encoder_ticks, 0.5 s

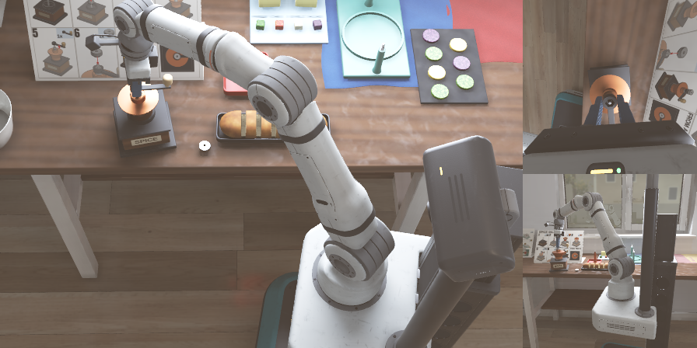R joints 30 28 80 6 68 126, 591 -283 184, 12 5 -99, 37 -93 0, 26. Torso joints 355. Base. Camera 185 652 1533, 6 -49 -87, -99 -16 2
2392,2364,2956,2119,2823,3483,26,355,0,0,2048

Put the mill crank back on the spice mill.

2374,2391,2916,2067,2874,3519,0,355,0,0,2048
